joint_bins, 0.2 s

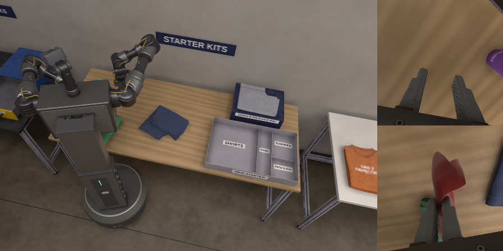R joints 107 31 -118 135 -67 -3 32, 381 -221 221, -1 -1 -100, -37 -93 1, 7. L joints 87 12 -127 124 -63 -32 109, 382 142 86, 18 0 -98, 98 1 18, 36. Torso joints 834. Base. Camera -993 -372 1681, 57 -14 -81, -18 -98 5

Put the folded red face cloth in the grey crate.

128 128 128 128 128 128 128 13 128 128 128 128 128 128 128 83 128 128 128 128
